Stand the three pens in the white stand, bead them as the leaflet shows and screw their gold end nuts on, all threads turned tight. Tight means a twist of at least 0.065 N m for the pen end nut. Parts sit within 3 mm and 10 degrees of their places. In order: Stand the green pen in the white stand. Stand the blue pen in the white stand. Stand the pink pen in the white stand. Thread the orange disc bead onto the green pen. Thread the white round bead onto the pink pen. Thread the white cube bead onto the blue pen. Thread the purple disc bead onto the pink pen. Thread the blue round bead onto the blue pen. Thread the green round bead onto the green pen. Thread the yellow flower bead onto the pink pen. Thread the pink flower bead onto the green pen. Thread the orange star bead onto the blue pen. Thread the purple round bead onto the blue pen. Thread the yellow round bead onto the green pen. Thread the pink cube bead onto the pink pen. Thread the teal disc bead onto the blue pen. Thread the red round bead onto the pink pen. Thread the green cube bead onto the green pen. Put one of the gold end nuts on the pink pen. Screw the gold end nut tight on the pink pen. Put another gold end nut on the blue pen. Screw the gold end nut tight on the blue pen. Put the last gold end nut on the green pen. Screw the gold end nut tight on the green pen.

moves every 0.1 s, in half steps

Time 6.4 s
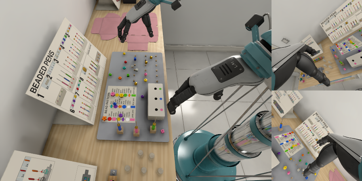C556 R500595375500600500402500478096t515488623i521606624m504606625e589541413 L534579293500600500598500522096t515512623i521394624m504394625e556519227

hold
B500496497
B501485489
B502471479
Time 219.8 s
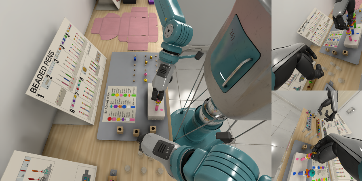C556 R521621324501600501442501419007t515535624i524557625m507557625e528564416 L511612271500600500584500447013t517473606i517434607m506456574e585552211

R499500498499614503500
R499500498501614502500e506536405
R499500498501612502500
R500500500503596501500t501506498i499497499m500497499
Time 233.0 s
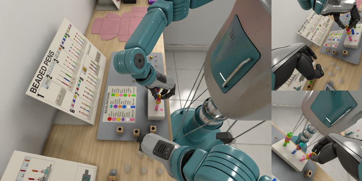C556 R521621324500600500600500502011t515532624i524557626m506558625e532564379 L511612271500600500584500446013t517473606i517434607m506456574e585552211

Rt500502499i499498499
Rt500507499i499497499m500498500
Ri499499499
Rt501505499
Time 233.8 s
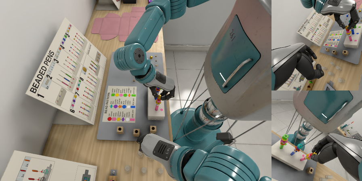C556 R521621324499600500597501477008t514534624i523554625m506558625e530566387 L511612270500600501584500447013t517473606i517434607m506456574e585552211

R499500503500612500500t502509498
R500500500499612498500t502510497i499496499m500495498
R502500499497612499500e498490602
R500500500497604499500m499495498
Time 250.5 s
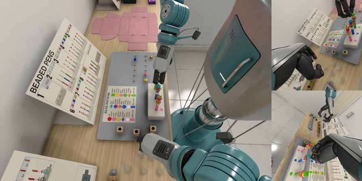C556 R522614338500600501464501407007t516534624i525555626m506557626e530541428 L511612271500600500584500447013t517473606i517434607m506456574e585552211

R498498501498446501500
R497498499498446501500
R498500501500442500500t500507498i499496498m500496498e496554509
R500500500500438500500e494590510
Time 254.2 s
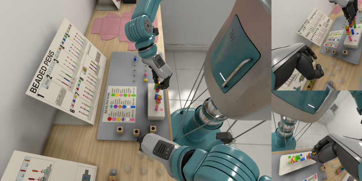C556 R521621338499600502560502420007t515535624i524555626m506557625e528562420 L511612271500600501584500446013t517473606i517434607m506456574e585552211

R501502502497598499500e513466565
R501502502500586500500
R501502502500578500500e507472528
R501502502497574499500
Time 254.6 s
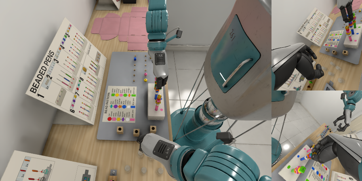C556 R521621338500600502499502400007t515535624i524555626m506557625e530555430 L511612271500600501584500447013t517473606i517434607m506456574e585552211

R503502501497574499500
R502502499500578500500
R499502498500592500500
R497502499500606500500
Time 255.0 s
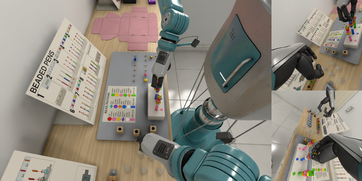C556 R522621338501600501444502417007t515535624i524555626m506557625e530560430 L511612271500600500584500447013t517473606i517434607m506456574e585552211

R498502501500612500500
R500502500501612502500e487544412
R500502500501612502500
R500500500503602501500t502508498i499496499m500496499e496528403
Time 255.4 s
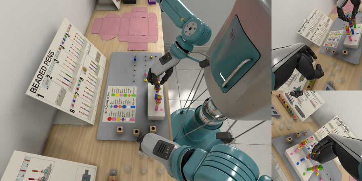C556 R521621338501600498401501484007t515535624i524555626m506557625e529570414 L511612271500600500584500447013t517473606i517434607m506456574e585552211

R501500502503564501500t500502500i500499500m500499500
R503502501503524501500t500499500i500501500m500501500
Rt500499500i500501500
R501502502502490499500t500498500i500502500m500502500
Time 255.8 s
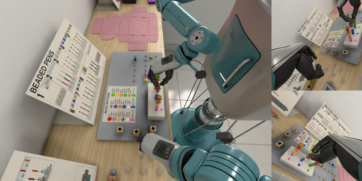C556 R521621338501600499401501512010t515533625i524556626m506559626e529572406 L511612271500600500584500447013t517473606i517434607m506456574e585552211

R500502500502450499500t500498500i500503500m500503500e496474545
R498500501500410500500t500495500i500508500m500505500
R499500503500392500500t501497499i500507499
R501500502500388500500t501499499i500504499e509456589
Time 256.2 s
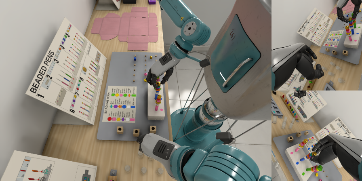C556 R521621338501600500408501460019t515529625i524562626m506563626e529566420 L511612271500600500584500446013t517473606i517434607m506456574e585552211

R502498499499388498500t500501500
R502498499499392498500t500501500e507440550
R500498500497406499500e502436521
R498498501497422499500
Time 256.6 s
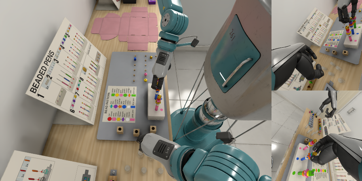C556 R522621338501600502462502408019t515530624i524563625m506564626e530554430 L511612271500600500584500447013t517473606i517434607m506456574e585552211

R496498500499432498500
R496498500499434498500
R496498497498434501500e497532490
R501500497498432501500e500566491
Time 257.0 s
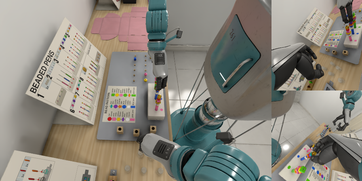C556 R521621338501600502504502400019t515530624i524563625m506564626e529552429 L511612271500600500585500447013t517473606i517434607m506456574e585552211

R502500499500422500500e500580473
R501500502500406500500
R500500500500394500500
R499500498500388500500
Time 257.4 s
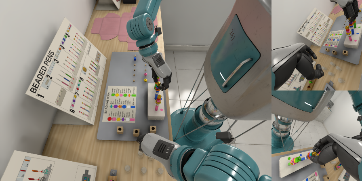C556 R521621338500600501568501427019t515530624i524563625m506564626e528565418 L511612271500600500585500447013t517473606i517434607m506456574e585552211

R501500497502388499500
R502500499501388502500e496486390
R500500500502388504500
R498500501502388504500
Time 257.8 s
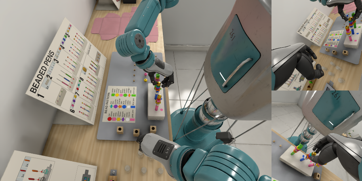C556 R522621338500600499600500500019t515530624i524563625m506564626e527564396 L511612271500600500584500447013t517473606i517434607m506456574e585552211

R498500501504412503500t500504500i500496500m500494499
R497500499504456503500
Rt500504500i500495500m500494500
R498500501501498502500t500504500i500495500m500495500
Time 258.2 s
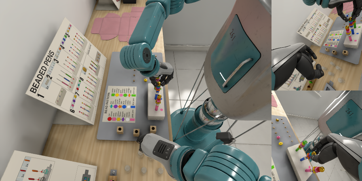C556 R522621338500600500592500539011t515533624i524560625m506559625e529563387 L511612271500600500584500446013t517473606i517434607m506456574e585552211

Rt500499500i500495500m500495500
Rt500501500i500499500m500499500
Rt501505498i499499499m500499499
Rt501511497i499498498m500498498
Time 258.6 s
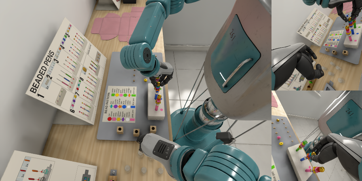C556 R522621338499600500592501539010t515532625i524557626m507556626e529562387 L511612271500600500584500447013t517473606i517434607m506456574e585552211

Rt501512496i499496498m499496497
Rt501510497i499495498
R500500500500508500500
R500500500500544500500m500496499e492500529
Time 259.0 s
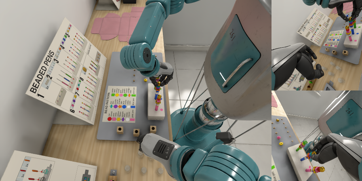C556 R521621338499600500593501537007t515535624i524558625m506556624e529563387 L511612271500600500584500447013t517473606i517434607m506456574e585552211

R500500500500586500500
R498500501500608500500e489510593
R499500503500612500500
R499500503498612501500
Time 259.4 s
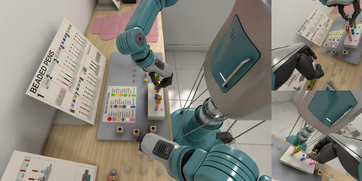C556 R521621338499600502595502469007t515535624i524558625m506556625e527564404 L511612271500600501584500446013t517473606i517434607m506456574e585552211

R500500500497612499500e508502610
R500500500497612499500
R500500500497610499500
R500498500497600499500e513468570
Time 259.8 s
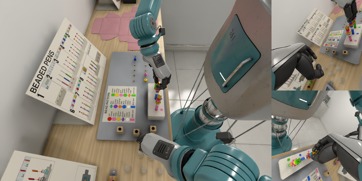C556 R521621338499600502552502414007t515535624i524558625m506555625e529563424 L511612271500600501584500446013t517473606i517434607m506456574e585552211

R501498502497590499500
R503500501499584498500e510494533
R504500500499584498500e513532522
R502500499500586500500
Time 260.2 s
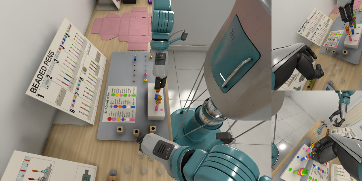C556 R522621338501600502481502402007t515535624i524558625m506555625e531561432 L511612271500600501584500446013t517473606i517434607m506456574e585552211

R499500498500594500500
R499500498498604501500
R497498499499610503500
R497498499501612502500
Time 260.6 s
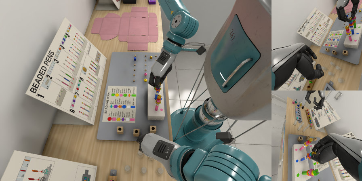C556 R521621338502600500420501440007t515535624i524558625m506555625e531571426 L511612271500600500584500447013t517473606i517434607m506456574e585552211

R500500500501612502500e494542403
R502500499502612499500t501508498e493522396
R502500499503580501500t501504499i499498499m500499499e491498420
R500500500503536501500t500499500i500501500m500501500e493484459
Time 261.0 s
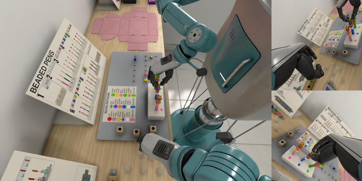C556 R521621338502600498400502504007t514535624i524558625m506556625e530576408 L511612271500600500585500447013t517473606i517434607m506456574e585552211

hold
R501500502t500498500i500502500m500502500e495482498
R500500500502468499500t500498500i500502500m500502500e491470527
R500500500502424499500t500497500i500503500m500503500
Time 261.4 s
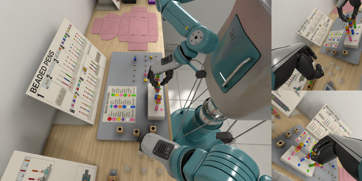C556 R521621338501600499400501504012t514533624i524560625m506558625e529571408 L511612271500600500584500447013t517473606i517434607m506456574e585552211

R501500502500396500500i500502500
R501500502500388500500t501499500m500504500
R501500502500388500500i500501500
R503500501499388498500m500503500
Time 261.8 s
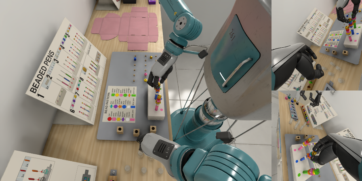C556 R521621338501600501420502440016t515531624i524562625m506561625e530564427 L511612271500600500584500446013t517473606i517434607m506456574e585552211

R500498500499398498500
R497498499497414499500
R497498499497424499500
R497498499497426499500
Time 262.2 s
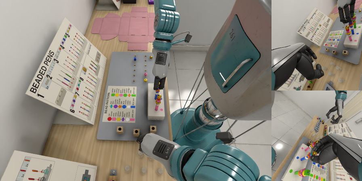C556 R522621338500600502483502401018t515531624i524563625m506563625e530556431 L511612271500600500585500447013t517473606i517434607m506456574e585552211

R497498499499426498500
R499500498500426500500e497548477
R502500499500414500500
R501502502500400500500
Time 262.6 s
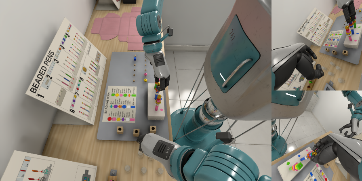C556 R521621338500600502531502405018t515531624i524563625m506563625e529562426 L511612271500600500584500447013t517473606i517434607m506456574e585552211

R500500500500390500500
R501500497500388500500
R501500497500388500500
R500500500501388502500e499486391
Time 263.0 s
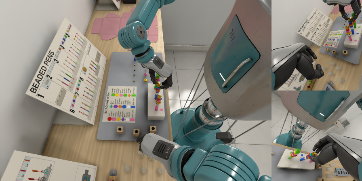C556 R521621338500600500589500455018t515531624i524563625m506563625e527566406 L511612271500600500585500447013t517473606i517434607m506456574e585552211

R501500502503388501500
R500500500504390503500m500499500
R500502500504420503500t500504500i500496500m500495500
R498500501502464504500e504486471
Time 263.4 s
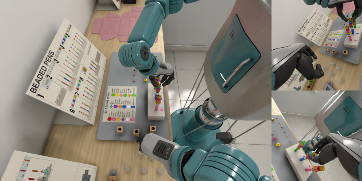C556 R522621337500600500593500536016t515531624i524562625m506562625e529563387 L511612270500600500585500447013t517473606i517434607m506456574e585552211

Ri500496500m500495500
Rt500503500i500496500m500495500
Rt500499500i500496500m500495500
Ri500495500m500501500
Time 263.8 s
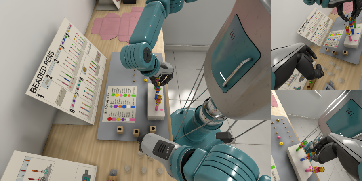C556 R521621338499600500592501539009t515533624i524558625m506557626e529562387 L511612271500600500584500447013t517473606i517434607m506456574e585552211

Rt500504499i499500500m500499499
Rt501509498i499500499m500498498
R500500500500512500500t501510498i499500499m500496499
R500500500500554500500t501508498i499497499
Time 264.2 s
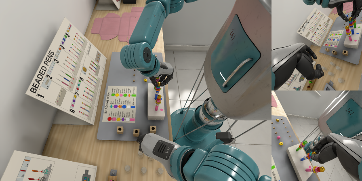C556 R521621338499600500593501536008t515535624i524558625m506557625e529562387 L511612271500600500584500447013t517473606i517434607m506456574e585552211

R498502501500592500500t500506498m500496498
R499500503500608500500t500507498i499495499m500495498e489514595
R499500503499612498500t500508497i499495498m500495497
R498500501499612498500t501510497m500495498e502506611
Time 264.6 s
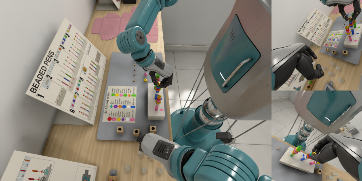C556 R521621338499600501594502465007t515535624i524557625m507557625e527565405 L511612271500600501584500446013t517473606i517434607m506456574e585552211

R498500501498612501500
R500500500498612501500
R500500500497608499500e515480584
R500500500497598499500
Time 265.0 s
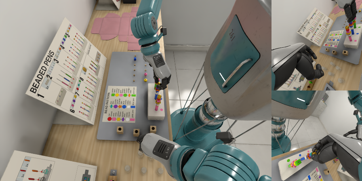C556 R521621338499600502548502412007t515535624i524557625m507557625e529563425 L511612271500600501584500446013t517473606i517434607m506456574e585552211

R500500500498588501500
R503500501499582498500e513504534
R503500501499582498500e514538520
R500500500500586500500
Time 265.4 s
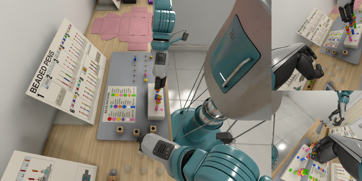C556 R522621338501600502486502401007t515535624i524557625m507557625e532563432 L511612271500600501584500447013t517473606i517434607m506456574e585552211

R499500498498596501500
R499500498498606501500
R499500498500612500500
R497500499501614502500e490542413
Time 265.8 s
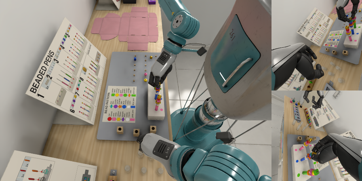C556 R522621338502600500424501435007t515535624i524557625m507557625e532573425 L511612271500600500584500447013t517473606i517434607m506456574e585552211

R500500500501612502500
R500500500503606501500t501508498i500497499e494518398
R500500500503572501500t500503499i500499499m500498499e491492428
R500500500503530501500t500499500i500501500m500501500
